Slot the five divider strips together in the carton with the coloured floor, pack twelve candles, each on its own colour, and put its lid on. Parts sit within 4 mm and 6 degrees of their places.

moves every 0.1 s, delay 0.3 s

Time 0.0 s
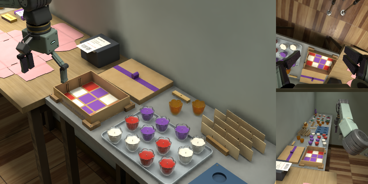C534 R435660509500600500412500548120e368626562

hold
B501498500
B502494500
B504489500
B506483500
B508477500
B509471500
B511467500
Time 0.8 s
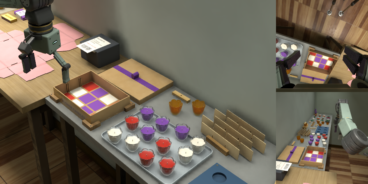C534 R438660508500600500412500548120e372626562

B512463500
B514461500
B514458500
B515456500
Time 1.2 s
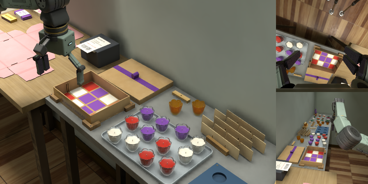C534 R451660506500600500412500548120e386626559

B515456500
B515456500
B515457501
B514458501
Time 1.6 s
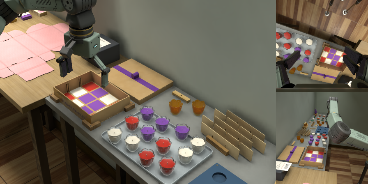C534 R472660502500600500412500548120e404626556

B513461500
B512464500
B511469500
B509474500
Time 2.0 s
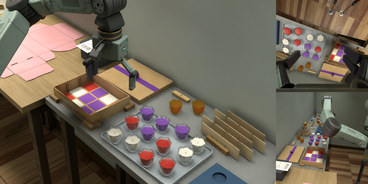C534 R488660500500600500412500548120e422626553

B507478500
B505484500
B504489500
hold
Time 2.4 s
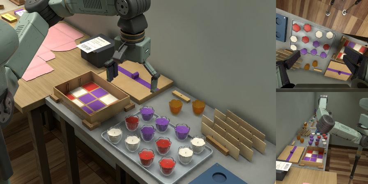C534 R501660498500600500412500548120e434626551

hold
hold
hold
hold
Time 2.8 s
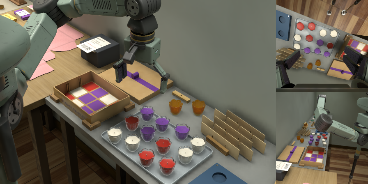C534 R505660497500600500412500548120e437626551

R511503500500495500460
R522506500500490500460
R533510499500485500460
R538512499500482500460
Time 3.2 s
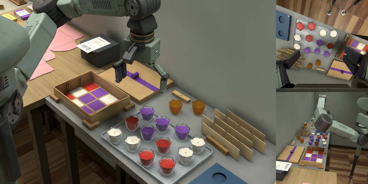C534 R505660497500600500412500547120e438626550

R540512499500481500460
R542512500500481499460
R542512500500481499460
R542512500501481499460
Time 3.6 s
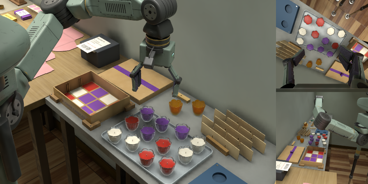C534 R521665497499600500403499523087e448625545

R542512499501481499460
R542512499500481499460
R542513499500480499465
R541515499500480499500
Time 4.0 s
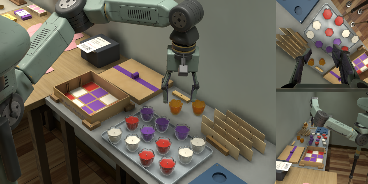C534 R536669497499600500400499500055e460625538

R540517499500481499500
R539519500500481499500
R536524500501481499500
R532528499501481499500
